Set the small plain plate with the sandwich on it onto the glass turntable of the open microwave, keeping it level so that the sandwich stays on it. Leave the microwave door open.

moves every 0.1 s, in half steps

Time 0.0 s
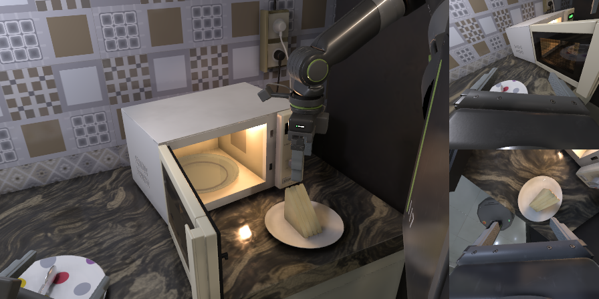C527 R540605419500600500536500593110e600510430 L438609351509518598593532485110e497611263

R505496497500500500460 L501498496
R492490500501502504460e508512502
R472482507500506512460e516528503
R452472515500508518500e508514502 L502498498
R437462518499510526500e500508502
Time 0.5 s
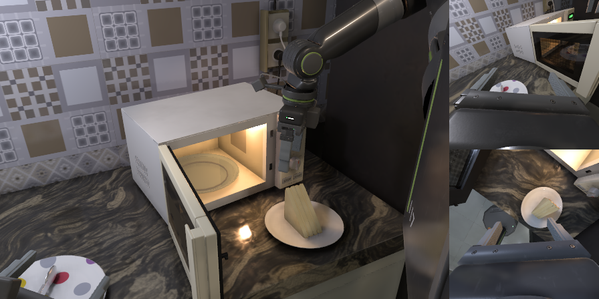C527 R532601422490599500540504592090e601512430 L438609351509518598593532485110e496611263

R425454518498510530460e504512503
R419448518497510534460e507532505
R418446514497506536460e509556508
R420446511499502536466e506568509
R426458504501496535500
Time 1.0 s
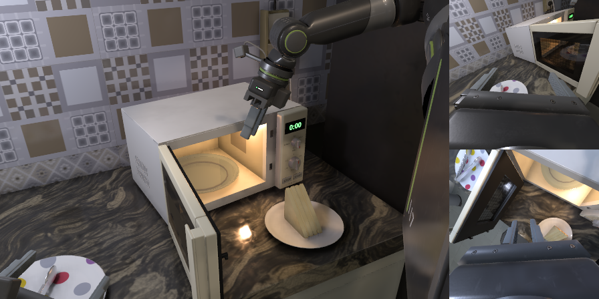C527 R509588426459591499541519589020e603521432 L438609351509518598593532485110e497610263

R432474493504488531500
R451502482512480523500
R473532472520474514500
R494554468523474507500
R511566467526476503500
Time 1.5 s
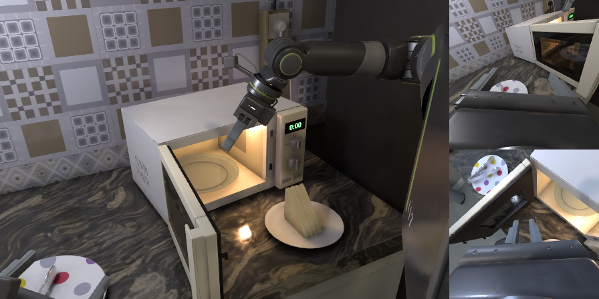C527 R499595421446584501518511598020e601552431 L438609351509518598593532485110e497611263

R523572468529480500500
R533574470531482496500
R542572474534486495500
R549570477534492495500
R559562481534496493500
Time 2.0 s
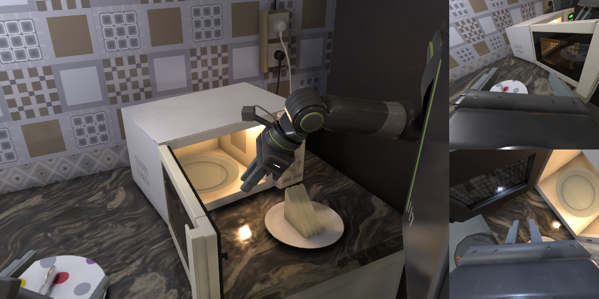C527 R510615414448583519505480598020e608580415 L438609351509518598593532485110e497611263

R566554485535502491500
R571546490535506491500
R576540495535510491500
R580530500533512490500
R581524504533514488500
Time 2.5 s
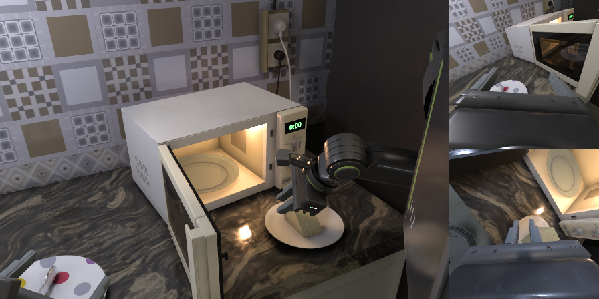C527 R530626413458577548508450586020e624597386 L438609351510518598593532485110e496610263

R578518506531514488500
R577516503531514486500
R575514503532514484500
R575514501530512484500
R568516497530506484500
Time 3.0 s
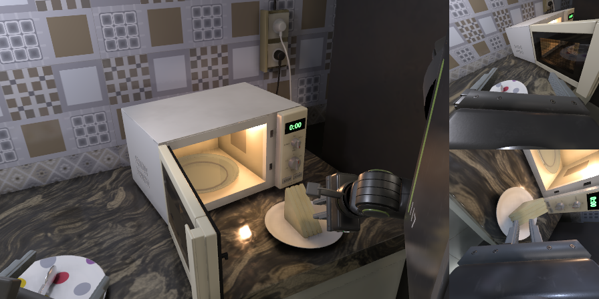C527 R551631414475564572508427568020e634599356 L438609351510518598593532485110e496610263

R560520494530502482500
R548530485528494481500
R532540474526486481500
R515548464519482485500
R500550461510480490500
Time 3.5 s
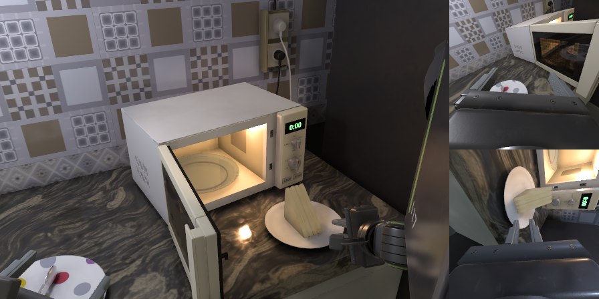C527 R560642408476551583489414549020e634596328 L438609351509518598593532485110e496610263

R494540468505482493500
R494526478503488496500
R498516487500494500500
R501508494
R501502496500498500500
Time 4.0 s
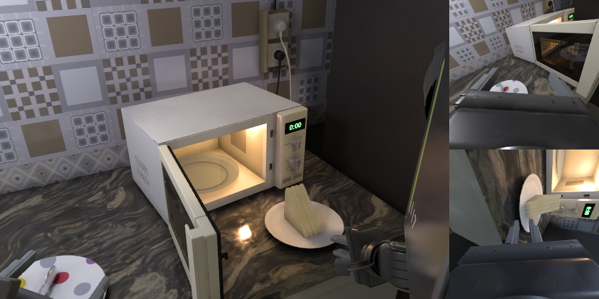C527 R558648404471550582483413547020e632595322 L438609351509518598593532485110e496610263

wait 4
R502498498
R502496498
hold
R502498498
hold
hold
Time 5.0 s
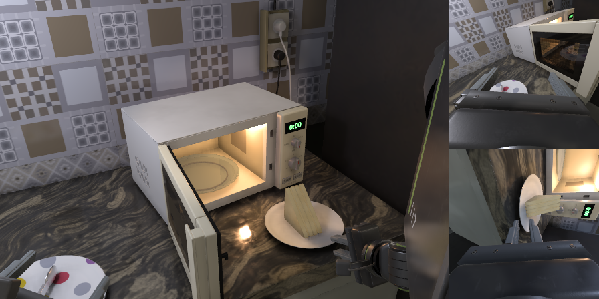C527 R558647404470550582483413547020e632595321 L438609351509518598593532485110e496610263

R498512510
R494526521
R490532529
R490532531
R493526527498502500500
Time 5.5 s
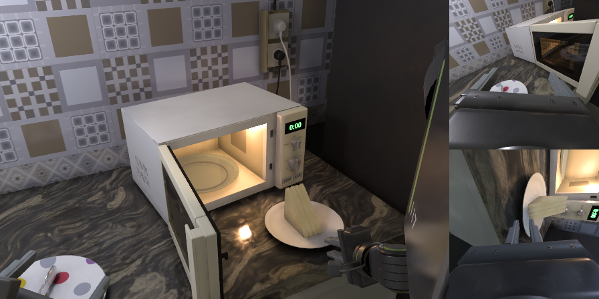C527 R556654410470550582483413547020e631599331 L438609351509518598593532485110e496610263

R493516523
R492508521500500500500
R494506521
R493504523
R491504525
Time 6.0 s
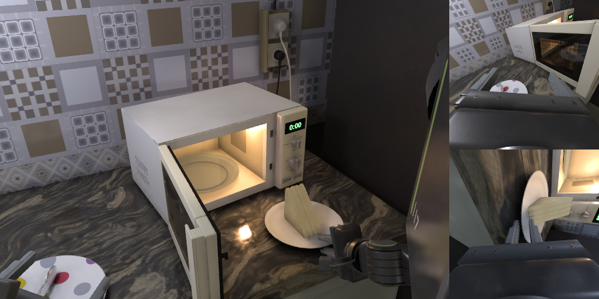C527 R554656416471550582483413547020e630602339 L438609350509517598593532485110e496610263

R495504517
R498504510500500500481
hold
hold
hold
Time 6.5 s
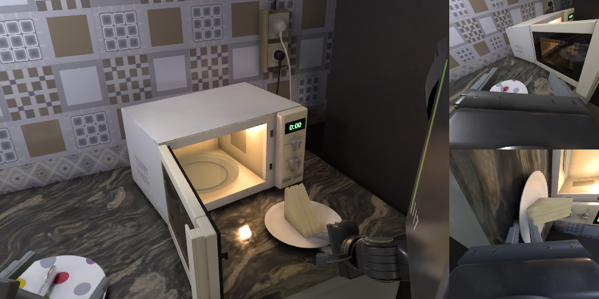C527 R554656417471550581483414547020e630602341 L438609351509517598593532485110e496610263

hold
hold
hold
hold
R504498491
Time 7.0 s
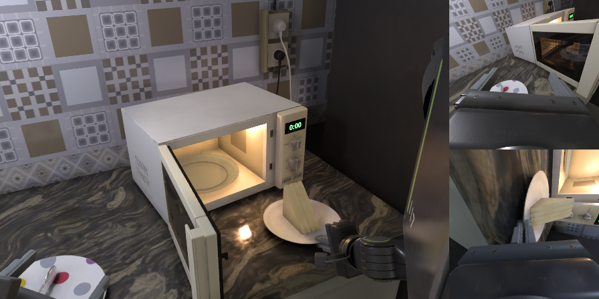C527 R553657419471550581483414547004e629602342 L438609351509518598593532485110e496610263

R507498483502500500500
R511498474504500503500
R515498466504500503500
R516498460505500503500
R518498459507500504500
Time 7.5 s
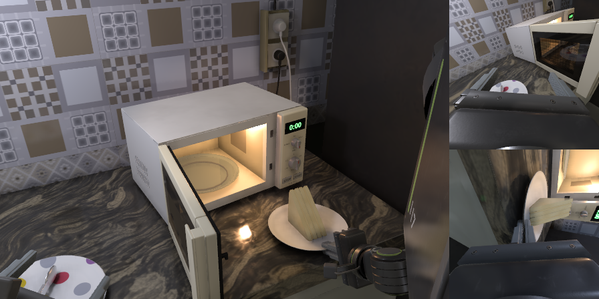C527 R556657412470547583484412544004e630600332 L438609351509518598593532485110e496610263

R518498461507500504500
R518498463505500503500
R515498468504500503500
R511498478504502503500
R507498487504502501517
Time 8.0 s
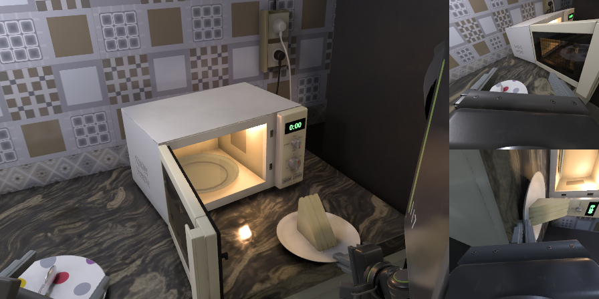C527 R560657403469543585486410540004e629597321 L438609351509518598593532485110e496610263

hold
R501496496
R500496498
hold
hold
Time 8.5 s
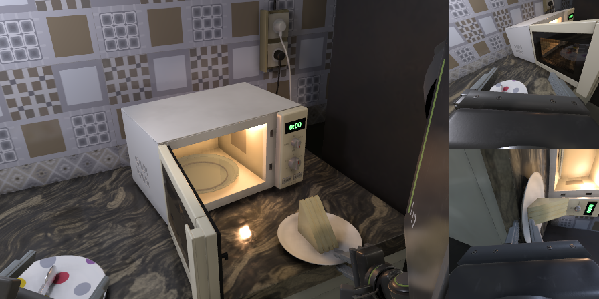C527 R560657402470542586486409540021e629597320 L438609351509518598593532485110e496610263

R500500502502500502500
R498502508504500503500
R498504510506500501500
R498502510
R498500508
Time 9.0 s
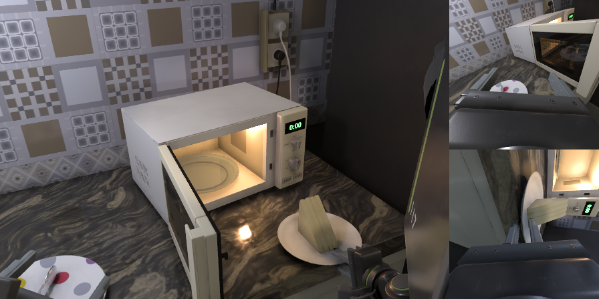C527 R560658404469539587487408537021e628598322 L438609351509518598593532485110e496610263

hold
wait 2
R502500498500500500479
hold
hold
R500498498
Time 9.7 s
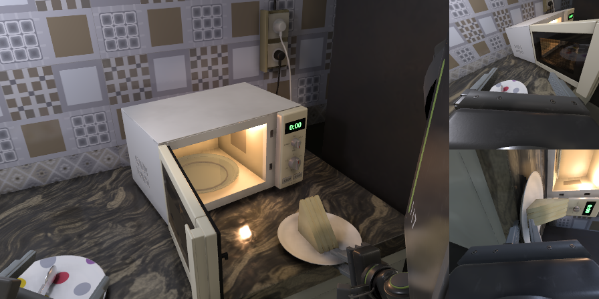C527 R559658405469539587487408537012e629598323 L438609351509518598593532485110e496610263

hold
hold
R502494498502500502500
R500488498505500503500
R500478498509500504500
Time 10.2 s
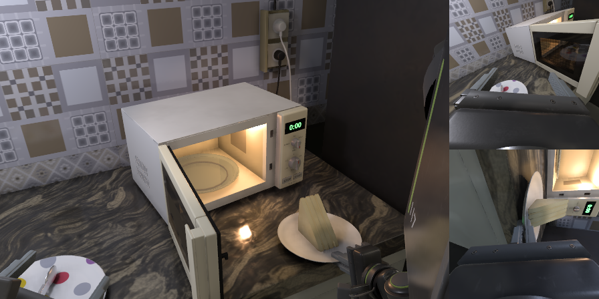C527 R559657405469539587487408537005e629598322 L438609351509518598593532485110e496610263

R500468498509500504500
R502466498510500502500
R502466498510500502500
R500474498
hold
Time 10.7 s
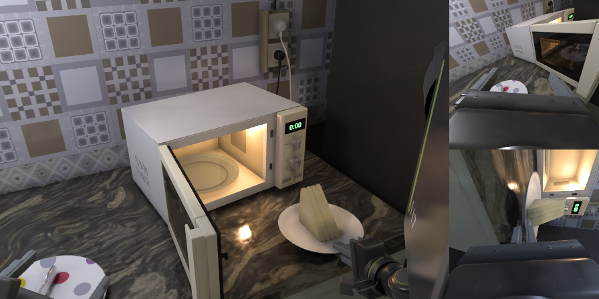C527 R559650405468534589489406532005e630596320 L438609351509518598593532485110e496610263

R500494500504500503500
hold
hold
R487484504
R472470509
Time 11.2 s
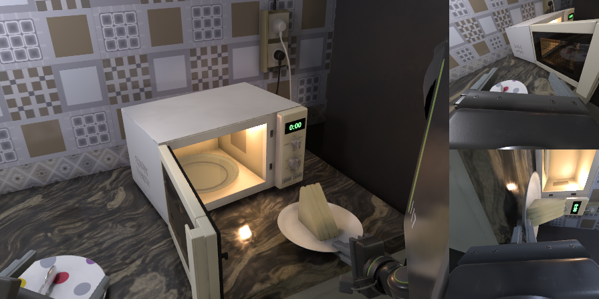C527 R558649406468533589489406532005e629597320 L438609351509518598593532485110e496610263

R452458517
R438452524
R425462530504498503500
R416478532504496503500
R415486538506496501500
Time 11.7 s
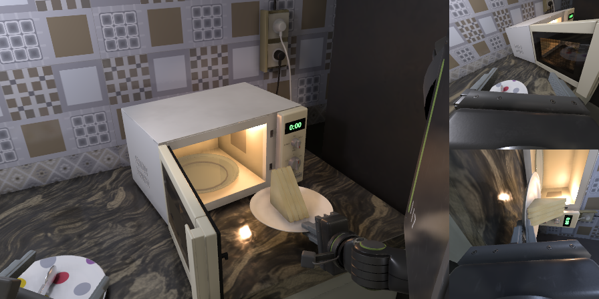C527 R540641413467534588489406532005e620606328 L438609351509518598593532485110e496610263

R418492543504496501500
R423494550504496503500
R429494557504494503500
R434494564504494501500
R438494567504494501500
